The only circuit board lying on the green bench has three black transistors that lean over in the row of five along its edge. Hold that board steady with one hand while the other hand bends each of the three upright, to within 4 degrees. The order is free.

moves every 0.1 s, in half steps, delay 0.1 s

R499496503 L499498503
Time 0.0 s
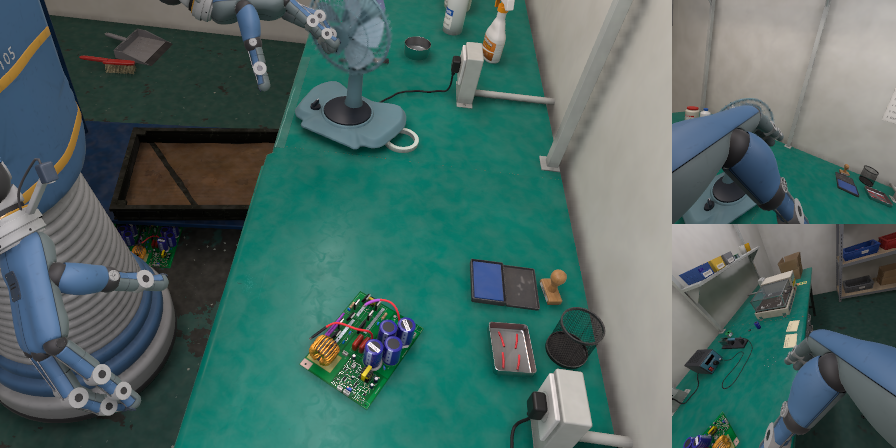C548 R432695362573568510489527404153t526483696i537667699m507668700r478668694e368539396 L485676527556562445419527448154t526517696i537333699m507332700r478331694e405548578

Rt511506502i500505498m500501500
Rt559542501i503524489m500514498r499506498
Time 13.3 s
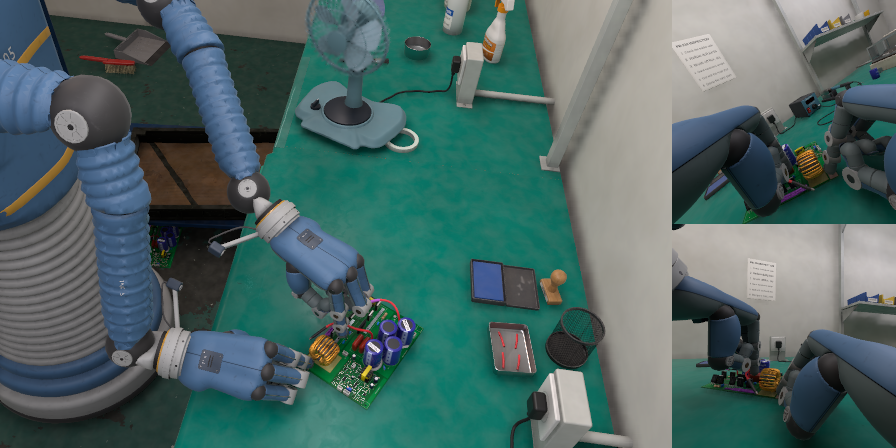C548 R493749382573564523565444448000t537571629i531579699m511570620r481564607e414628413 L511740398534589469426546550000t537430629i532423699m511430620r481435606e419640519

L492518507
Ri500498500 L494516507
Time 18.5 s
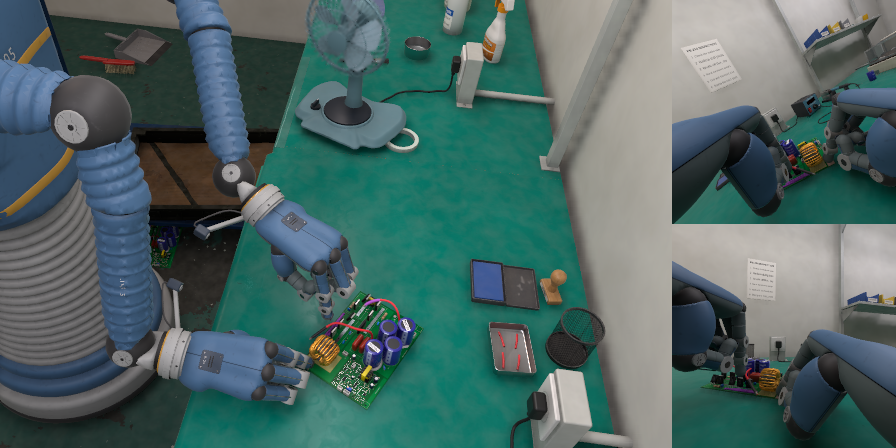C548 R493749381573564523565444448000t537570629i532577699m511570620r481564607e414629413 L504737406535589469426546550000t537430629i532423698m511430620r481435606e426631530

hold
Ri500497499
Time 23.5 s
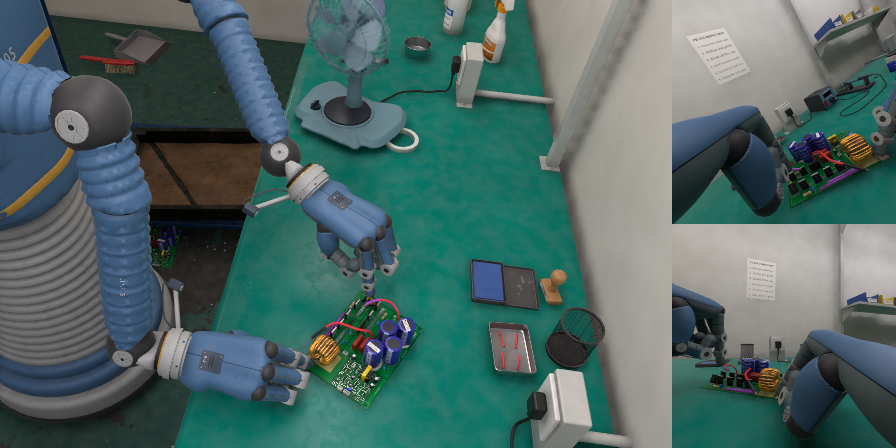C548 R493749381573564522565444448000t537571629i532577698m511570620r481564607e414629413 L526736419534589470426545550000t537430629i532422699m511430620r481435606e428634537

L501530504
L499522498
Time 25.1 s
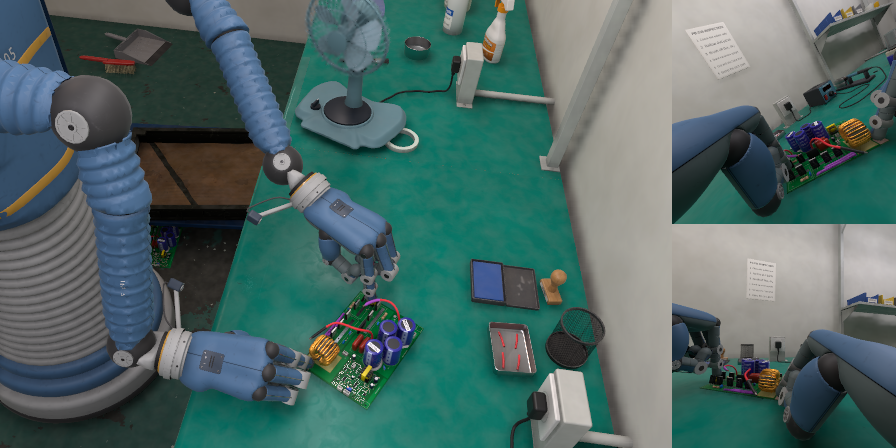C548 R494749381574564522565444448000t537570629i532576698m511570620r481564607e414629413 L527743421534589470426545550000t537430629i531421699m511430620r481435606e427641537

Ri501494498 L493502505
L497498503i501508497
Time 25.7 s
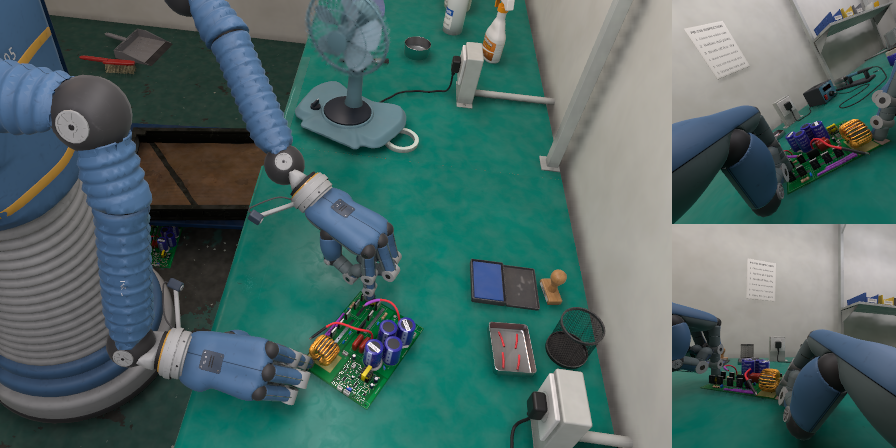C548 R493749381574564522565444448000t537571629i532576698m511570620r481564607e414629413 L527743421534589470426545550000t536430629i532427697m511430620r481435606e427641536

Ri502487494 Li499497501
Ri502488495 Li500497501
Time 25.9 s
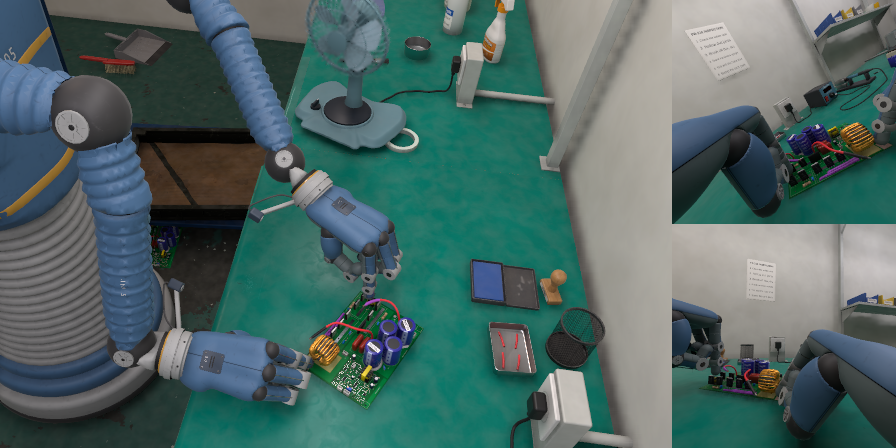C548 R494748381574564522564444448000t537571629i532574697m511570620r481564607e414628413 L527740420534589470426545550000t536430629i533430696m511430620r481435606e427639536

Li500498501
Ri502488495 Li500499500
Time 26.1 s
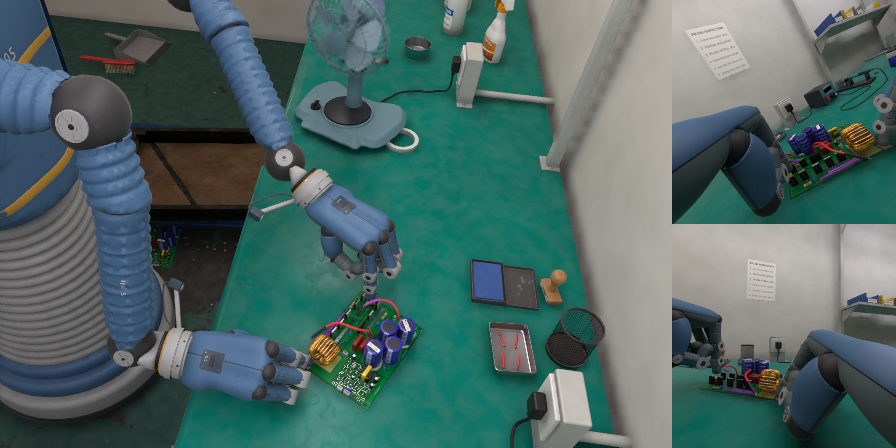C548 R494748381574564522564444448000t537571629i533572696m511570620r481564607e414628413 L527740421534589470426545550000t537430629i532426698m511430620r481435606e427638536

Ri502487494 Li499500500
L497496503i499499500
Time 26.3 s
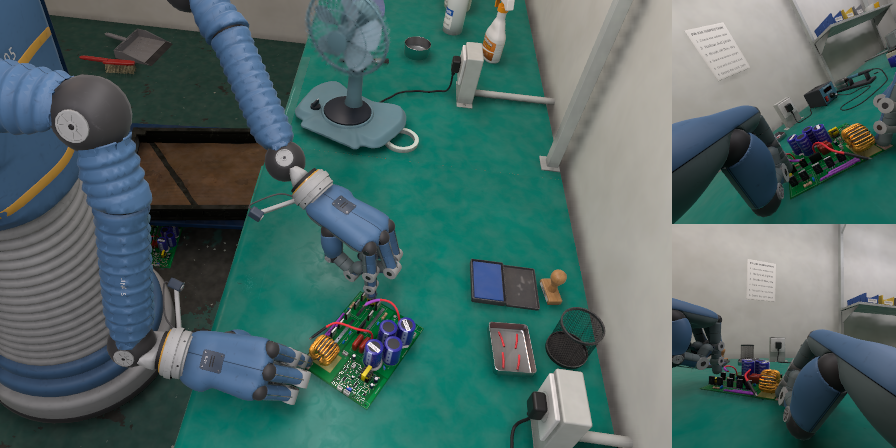C548 R494748381574564522564444448000t537571629i533572696m511570620r481564607e414628413 L527740421534589470426545550000t537430629i532424698m511430620r481435606e427639536

L496496501
hold
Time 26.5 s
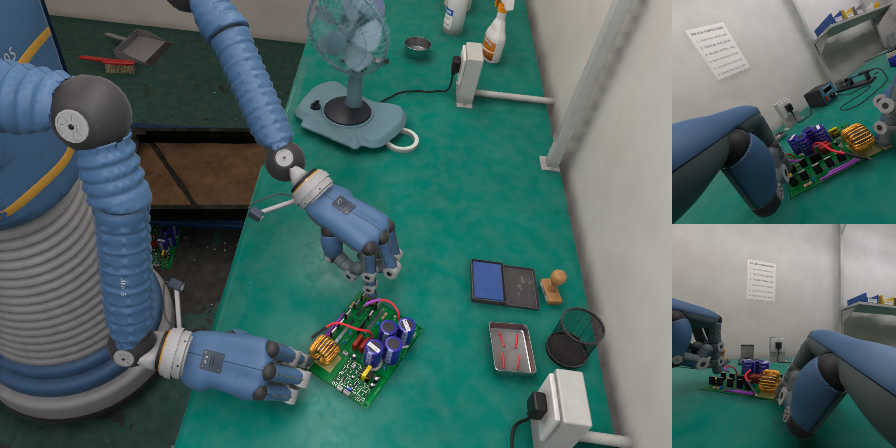C548 R494748381574564523564444448000t537571629i533571696m511570620r481564607e414628413 L527740421534589470426545550000t536431629i532424698m511430620r481435606e427639536

L496496501
hold
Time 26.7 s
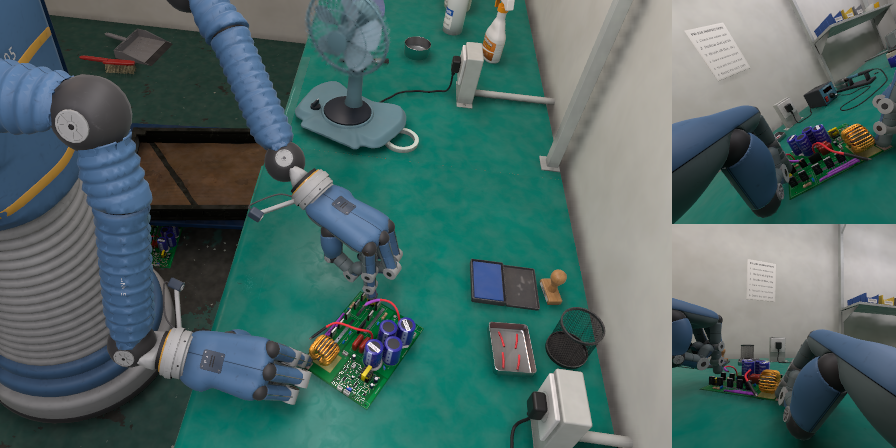C548 R494748381574564523564444448000t537571629i533570696m511570620r481564607e414628413 L527740420534589470426545550000t536431629i532424698m511430620r481435606e427638536

hold
R490482508497498503500 L494476507493496498500e503514512
R486454508494494502500 L489452511486490497500e512506536
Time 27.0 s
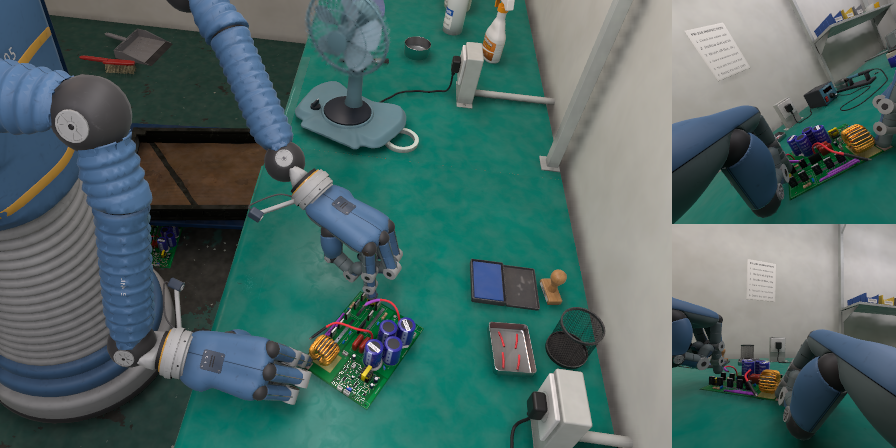C548 R494748381574564523564444448000t537571629i533570696m511570620r481564607e414628413 L527740420534589470426545550000t536431629i532424698m511430620r481435606e427638536

R476420509489492500500 L477430524476482494500e520494563
R466396511489488498500i499507503 L461420532472480494500e522492573
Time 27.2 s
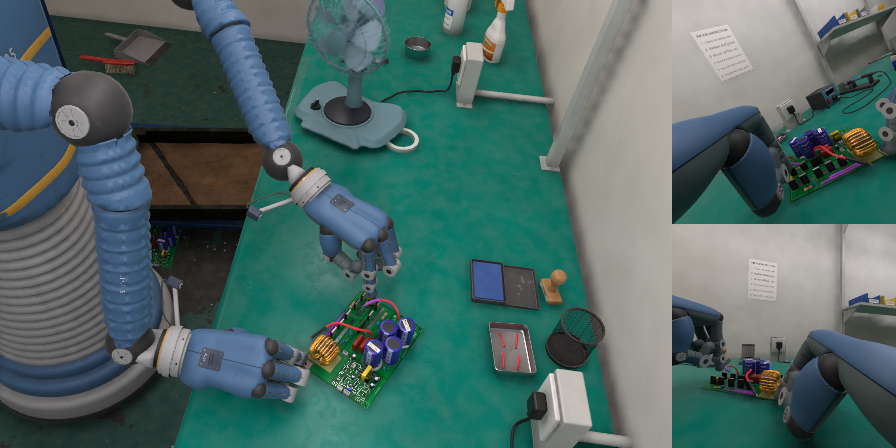C548 R493747382573565523566444450000t537570629i534564693m511570620r481564607e415626414 L527737420535588468425547547000t536431629i532424698m511430620r481435606e429638539

R445392517487488499500i498512505 L444424543467478493500e520504584
R428398519487486499500i498512505 L432434550467478493500
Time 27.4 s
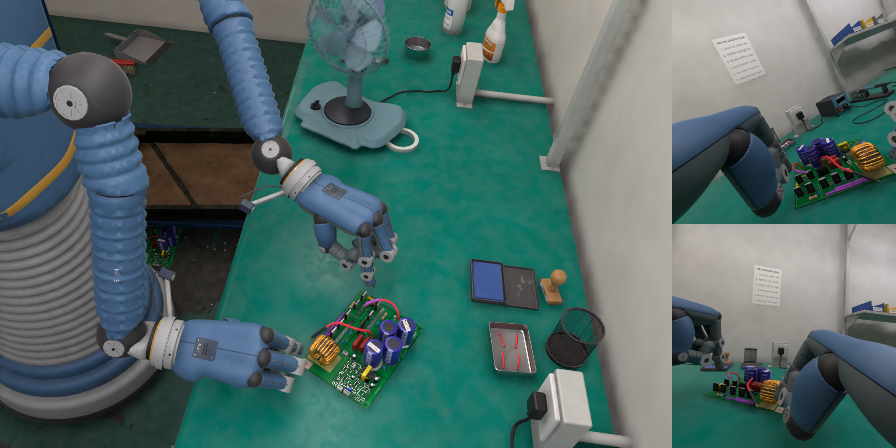C548 R490738383573565522567441454000t537570629i534564693m511570620r481564607e415619416 L525730423540584463424553537000t536431629i532424698m511430620r481435606e431635547

R415414525489486498500 L425452555467478493500
R411428526489486498500 L423464556467480493500
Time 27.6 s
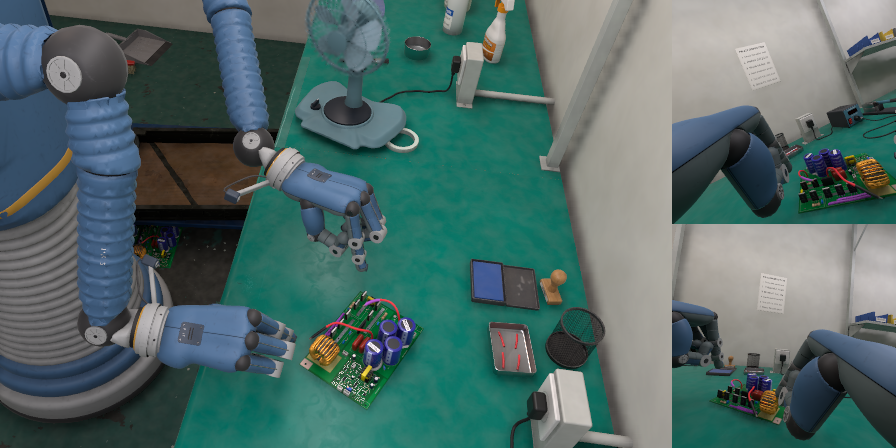C548 R484729384572566521568440459000t537571629i532574697m511570620r481564607e415611419 L519723427545579458423558526000t536431629i532424698m511430620r481435606e433635555

R414444523490488497500 L430476551470482495500
R427458522492488497500 L439482543477484496500
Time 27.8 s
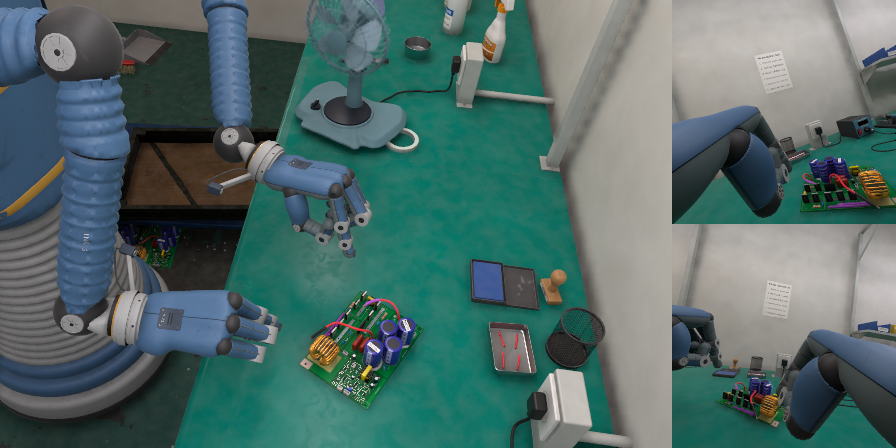C548 R476723386571567521569438464000t537571629i532576698m511570620r481564607e414606421 L513719432550573454423562514000t536431629i532424698m511430620r481435606e434637562

R452474514e501506504 L462490528486490497500
hold
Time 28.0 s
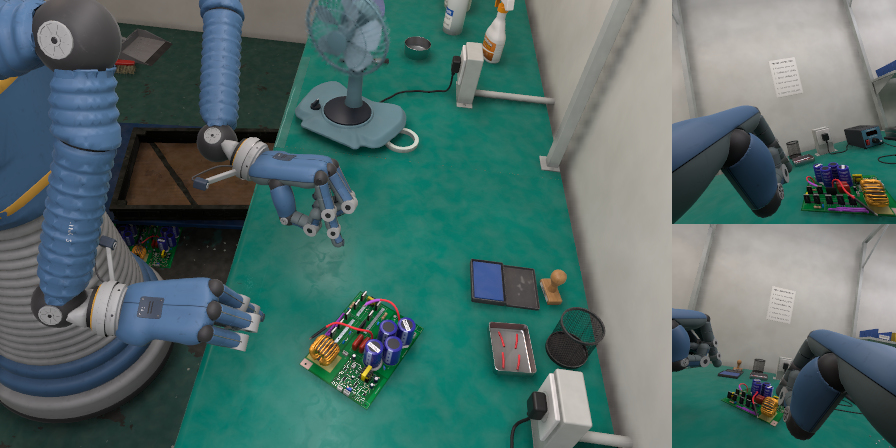C548 R469719388571568520570436468000t537571629i532576698m511570620r481564607e414604422 L507717436554568451423564505000t536431629i532424698m511430620r481435606e434640566

L495500504498500501500
L498500501
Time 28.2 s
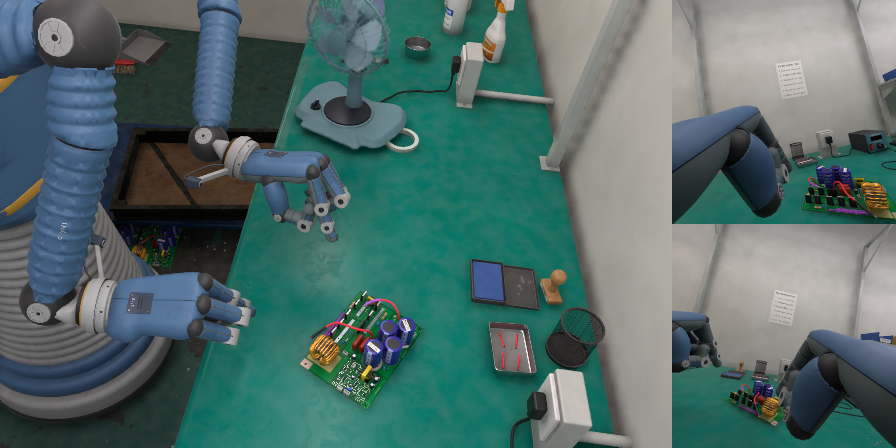C548 R466718389571567521570436469000t537571629i532576698m511570620r481564607e414604423 L505716437556566450424565502000t536431629i532424698m511430620r481435606e434641567

Le498510501
hold
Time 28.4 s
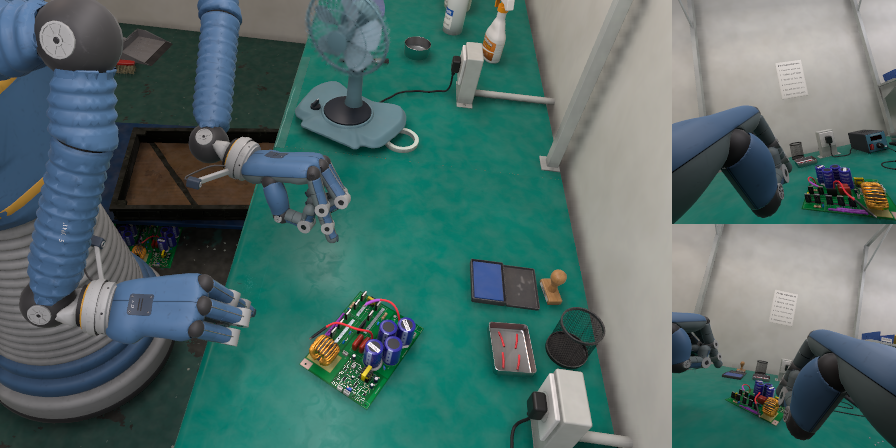C548 R467718389571567522570436469000t537571629i532576698m511570620r481564607e414605423 L505717437555567450424565502000t536431629i532424698m511430620r481435606e434641567

hold
hold
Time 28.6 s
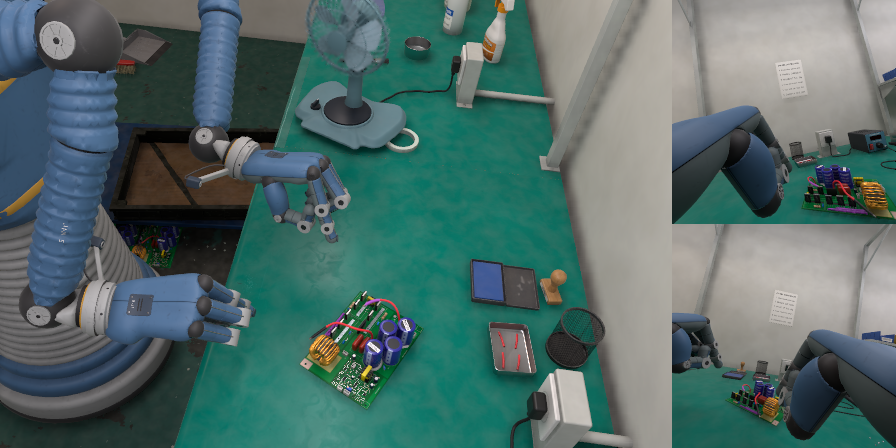C548 R467718389571567522570436469000t537571629i532576698m511570620r481564607e414605422 L505717437555567450424564502000t536431629i532424698m511430620r481435606e434642568

hold
hold
L499498503
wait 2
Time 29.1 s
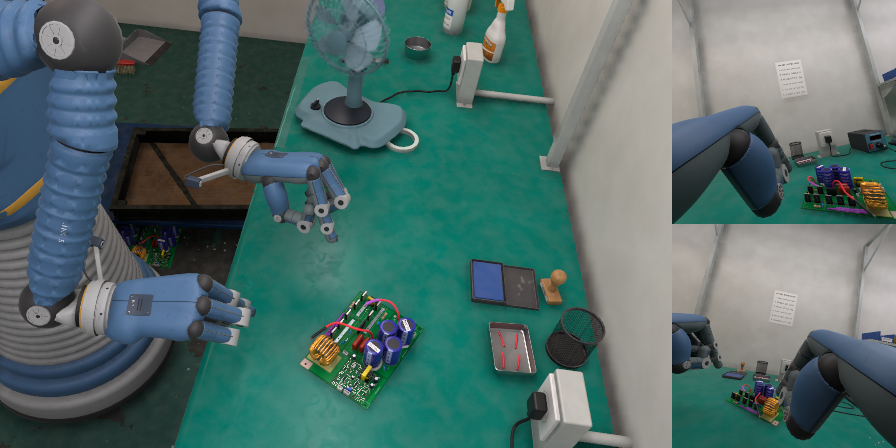C548 R467718389571567522570436469000t537571629i532576698m511570620r481564607e414605422 L505717437555567450424564502000t536431629i532424698m511430620r481435606e434642568

L498496501
hold
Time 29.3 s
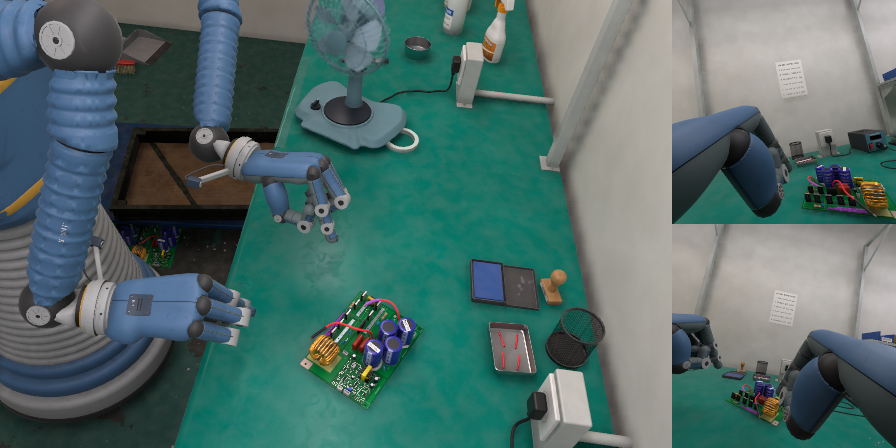C548 R467718389571567522570436469000t537571629i532576698m511570620r481564607e414605422 L505717437555567450424564502000t536431629i532424698m511430620r481435606e434642568

hold
hold
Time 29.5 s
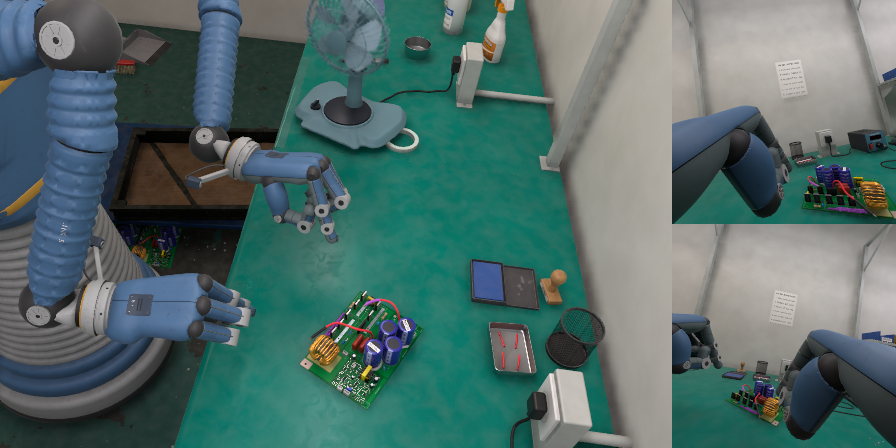C548 R467718389571567522570436469000t537571629i532576698m511570620r481564607e414605422 L505717437555567450424564502000t536431629i532424698m511430620r481435606e434642568

hold
hold
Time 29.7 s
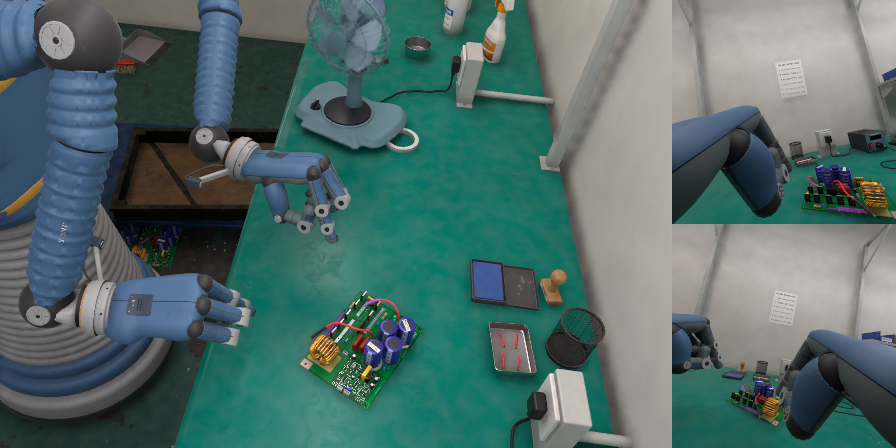C548 R467718389571567522570436469000t537571629i532576698m511570620r481564607e414605422 L505717437555567450424564502000t536431629i532424698m511430620r481435606e434642568

hold
hold
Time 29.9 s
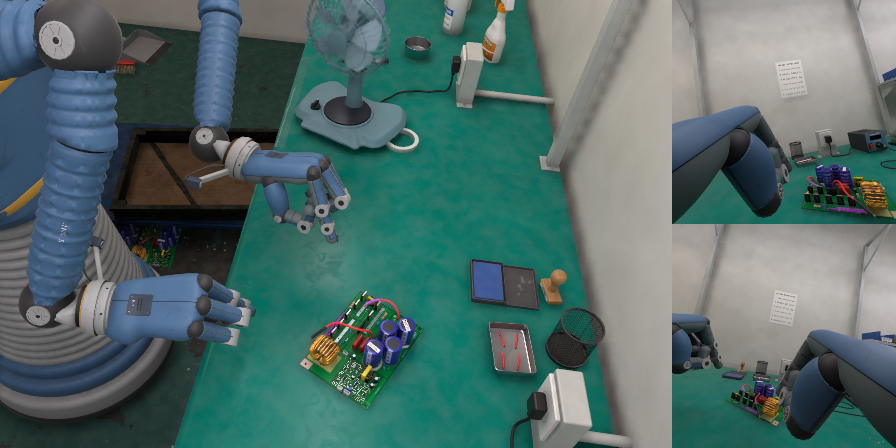C548 R467718389571567522570436469000t537571629i532576698m511570620r481564607e414605422 L505717437555567450424564502000t536431629i532424698m511430620r481435606e434642568

done
